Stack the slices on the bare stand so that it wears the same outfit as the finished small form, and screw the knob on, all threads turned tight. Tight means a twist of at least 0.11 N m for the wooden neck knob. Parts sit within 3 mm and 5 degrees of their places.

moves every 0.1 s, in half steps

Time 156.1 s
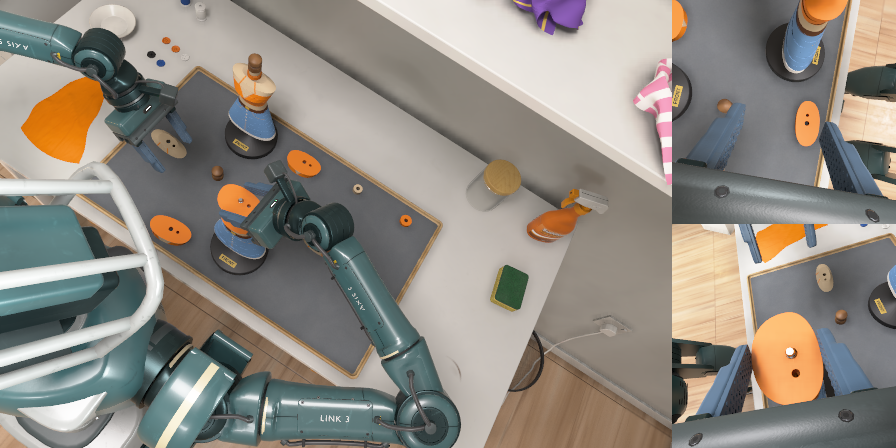C566 R495701337436565542555500583057e567675249 L465711361543586474448500415067e366657377

R500512500
R500526500
R500536500501500502500
R502542499
R502548499
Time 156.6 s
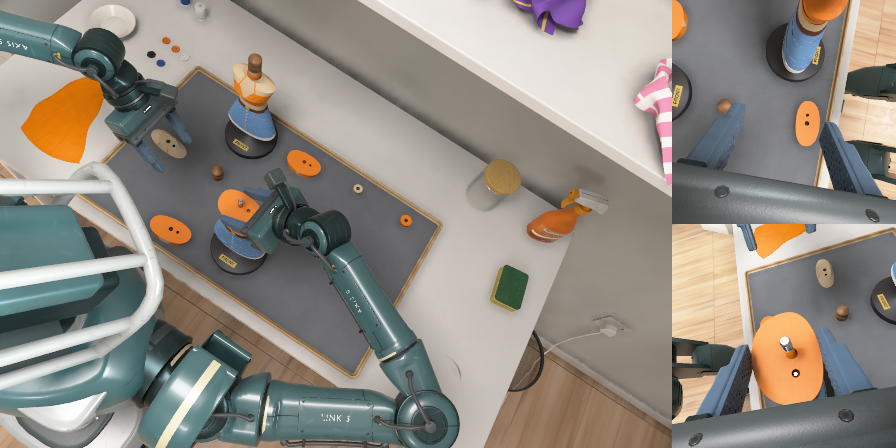C566 R495708337436564542555500583057e568678249 L465711361543586474448500415067e366657377

R500552500
R500544500
R500530500e500502500
R500516500
hold
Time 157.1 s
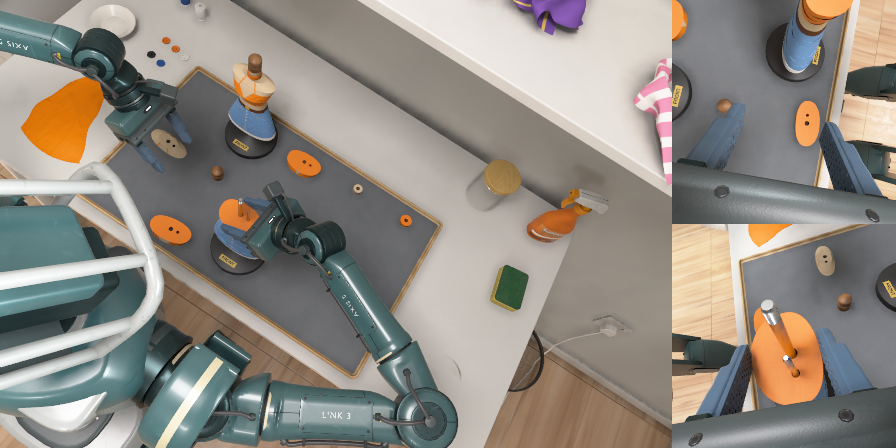C566 R495717337436564542555500584057e568681249 L465711361543586474448500415067e366658377

hold
hold
R500500500500500500516
hold
hold
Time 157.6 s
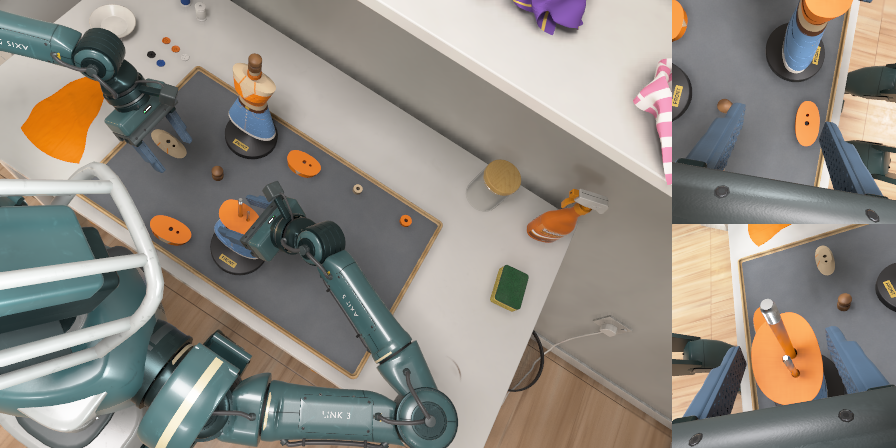C566 R495718337436564542555500584073e568681249 L465711361543586474448500415067e366658377

hold
hold
hold
R524488482
R552476469
R571474478499500498500
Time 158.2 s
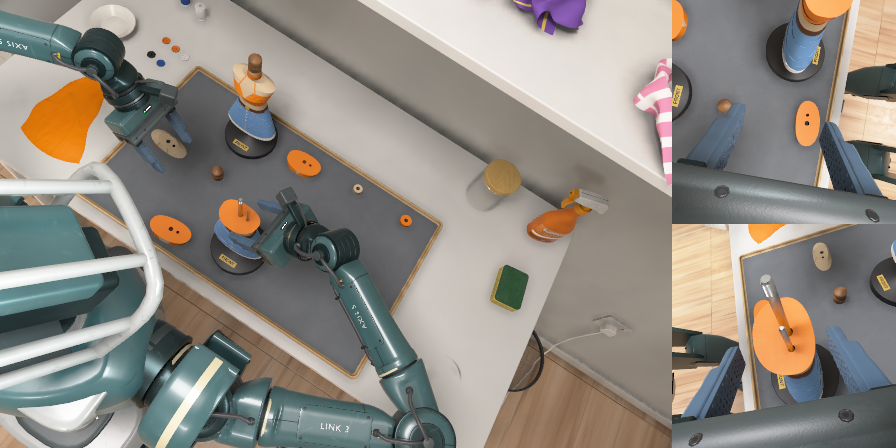C566 R502714333436564542555500583073e568683242 L465710361543586474448500415067e366658377

R574484503498498497500
R564502543496498495500
R551522577496498495500
R543534595495498494500e506482592
R539540598496498491500
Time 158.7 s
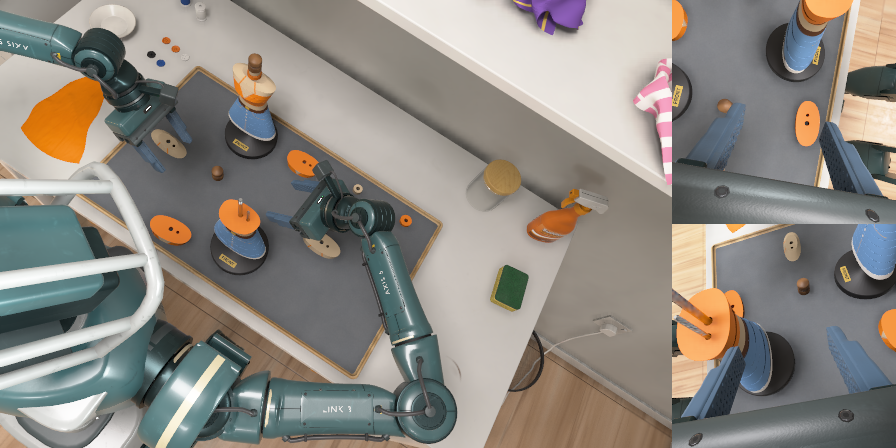C566 R517718349438569538553501585073e568682252 L465711361543586474448500415067e366657377

R537544594495498489500
R534550594495498489500
R531556594493498488500
R527560592492498486500
R524566587492498486500
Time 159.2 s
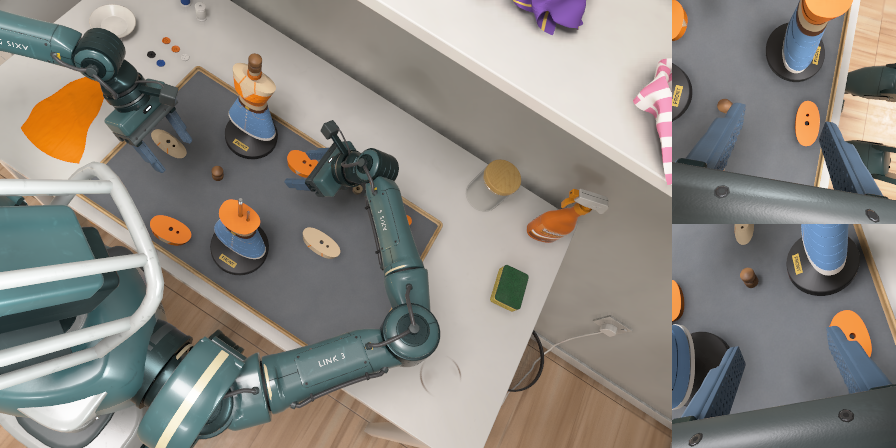C566 R525732373445577532551501586073e565683278 L465711361543586474448500415067e366657377

R520570585494498485500
R516570580493498483500e454520596
R513568572493496483500e447520591
R510558557494498485500e451522575
R506546542495498489500e457520556
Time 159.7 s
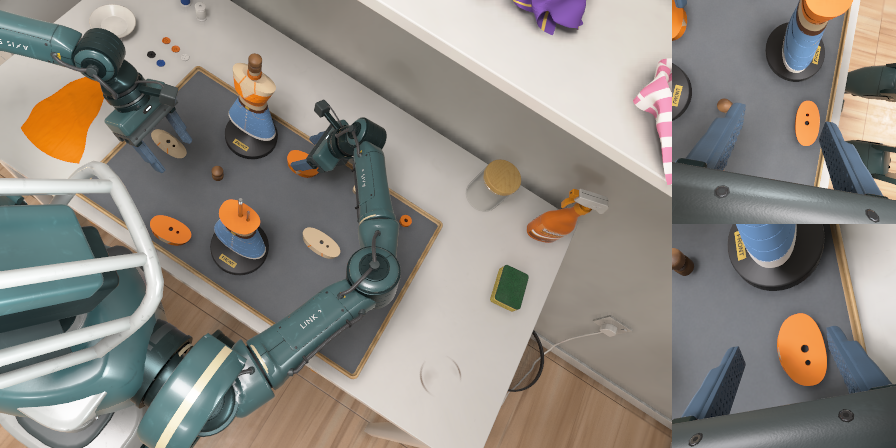C566 R529749391455586524548500588073e553689302 L465711361543586474448500415067e366657377

R503526525
hold
hold
hold
R500526500
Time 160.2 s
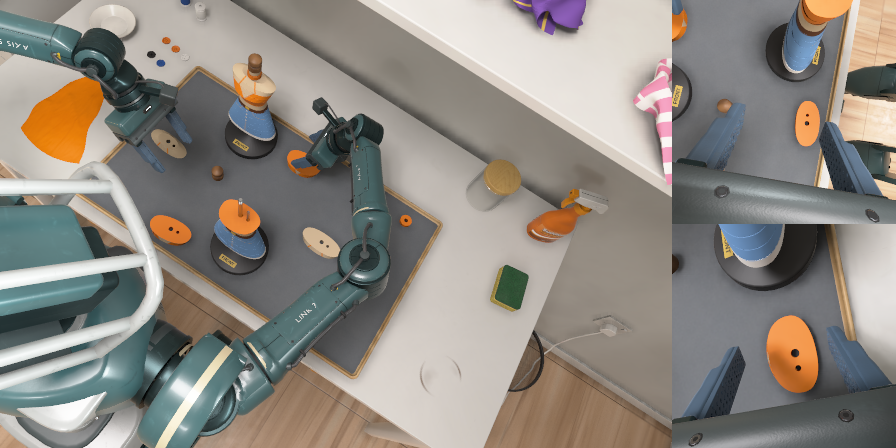C566 R529751394456586524548500588073e549691306 L465711361543586474448500415067e366657377

R500552500
R499558498499498498500
R500548500
R500538500
R500530500
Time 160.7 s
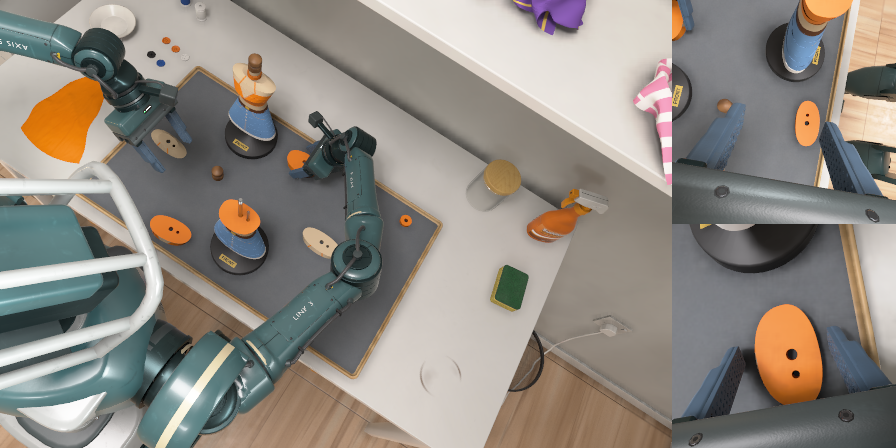C566 R529764393456587523547500588073e548698308 L465711361543586474448500415067e366657377

R500516500
hold
R500508500500500500500
hold
hold
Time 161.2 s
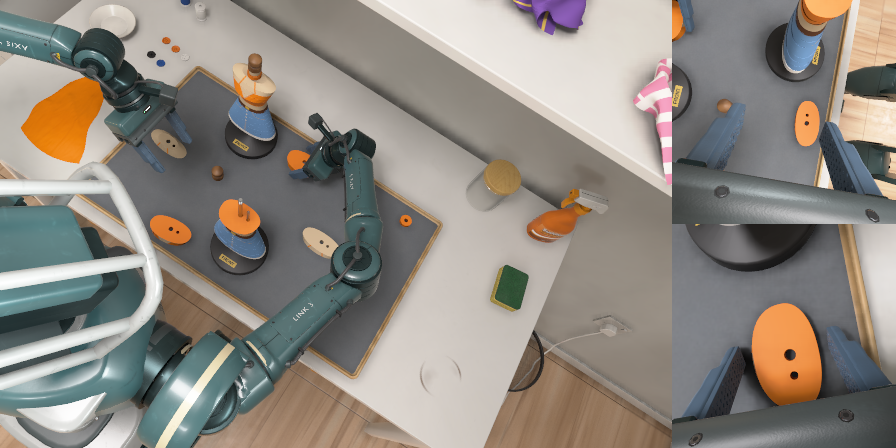C566 R529765394456587524547499588073e548699307 L465710361543586474448500415067e366657377

R499508498498500501495
hold
R499508498497500500495
hold
R498508497497498500495
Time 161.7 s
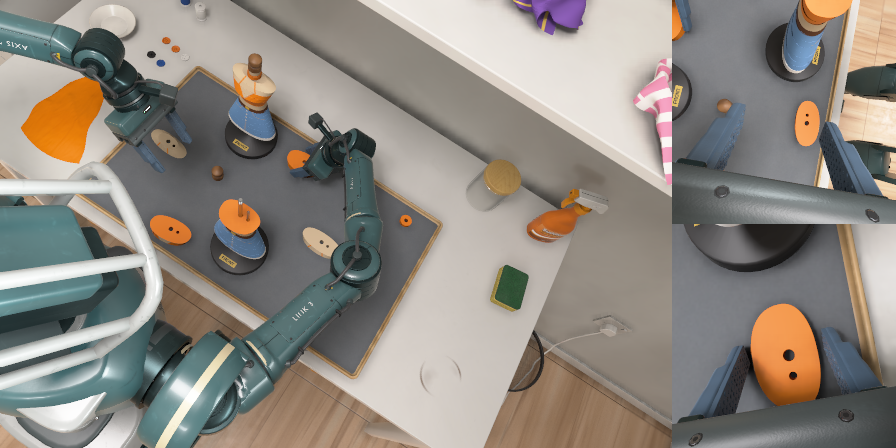C566 R529765394456587524547499588061e548699308 L465711361543586474448500415067e366657377

hold
R498508497498500501495
hold
R498508497498500501495
hold
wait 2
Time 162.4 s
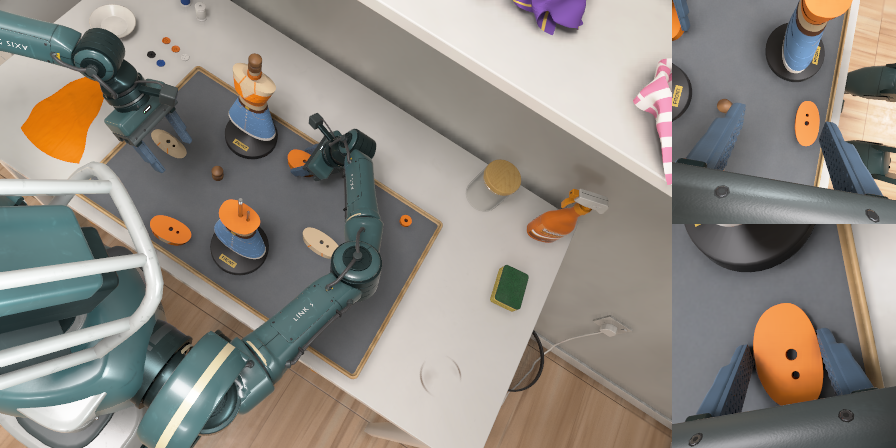C566 R529765394456586525547499588057e548699307 L465710361543586474448500415067e366657377

R496478495
R496446491
R491416484
R482412471
R475412459e529434459
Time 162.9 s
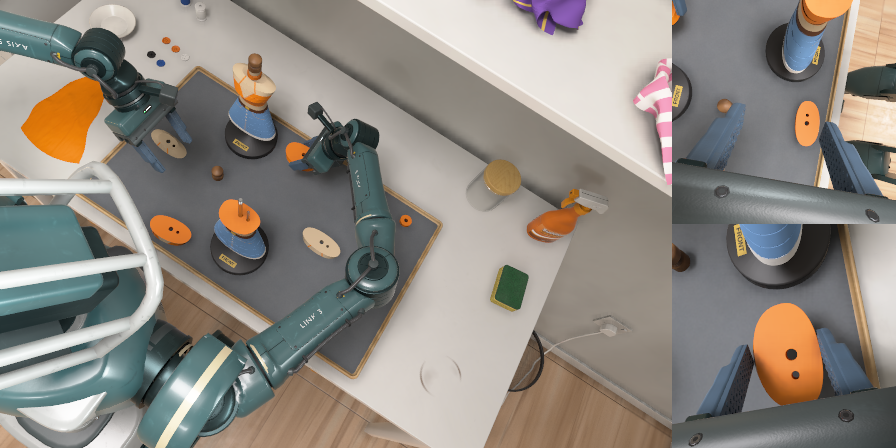C566 R526748389456587524547499588057e552690302 L465711361543586474448500415067e366657377

R471414450e529438452
R467416448498502501500e523440451
R467416448e519446451
R468416446500502500500
R468416446
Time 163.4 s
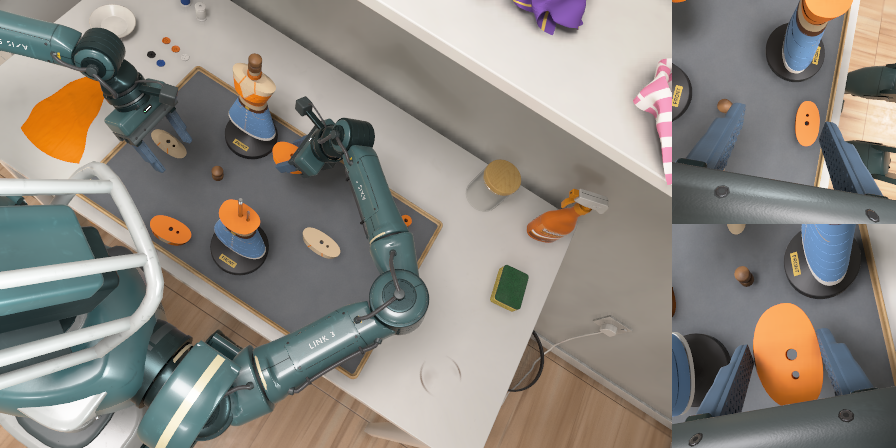C566 R518726375457587525549499587057e559674289 L465711361543586474448500415067e366657377

R467416448
R467418448497502500500
R467420445
R465422442
R463424440e499462454
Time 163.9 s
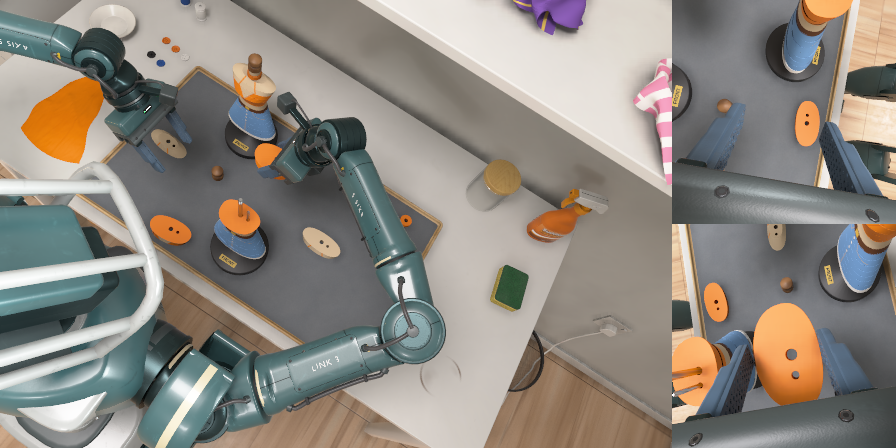C566 R509704360457587525550500586057e560664277 L465711361543586474448500415067e366657377

R461430437500502500500
R456444430
R454460424498502501500
R457480428498502501500
R462498438500502500500e503494460
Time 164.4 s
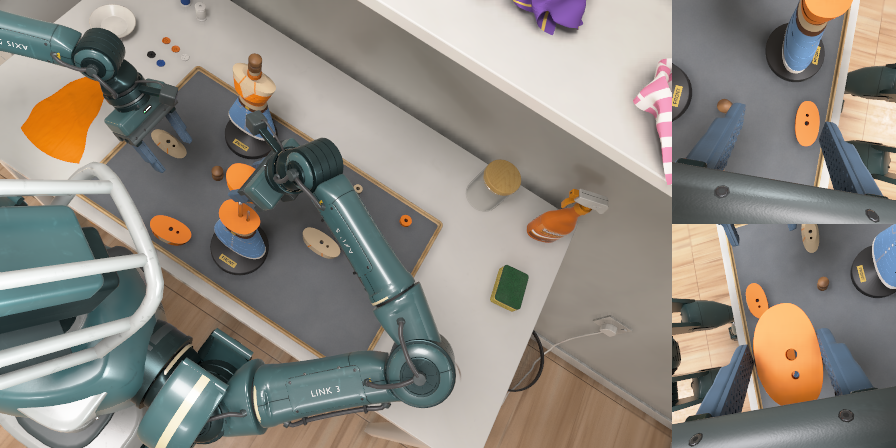C566 R497693341458587526552499585057e560657265 L465710361543586474448500415067e366658377

R475514459e503498473
R487522479e503504488
R495516494
hold
hold
R501500502
